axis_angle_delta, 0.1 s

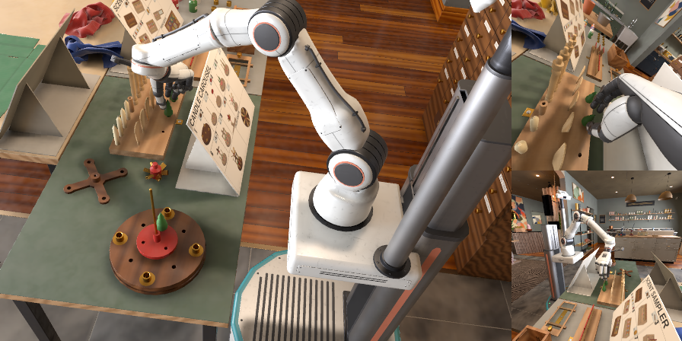R 614 -372 98, 5 -6 -100, -24 -97 4, 34, tips 21 39 177, 33 94 178, 9 94 178, -14 57 94, -30 55 85. Base. Camera 286 770 1059, 1 -68 -74, -99 -10 9

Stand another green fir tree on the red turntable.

position: -0.1 -0.2 -3.3; rotation: -0.78 -0.15 -0.60 0.8; gripper: 3.4; thumb: 0.0 0.1 0.0; index: 0.0 0.0 0.1; ring: 0.0 0.0 -0.1; little: 0.0 -0.1 -0.1
base: 0.0 0.0 0.0
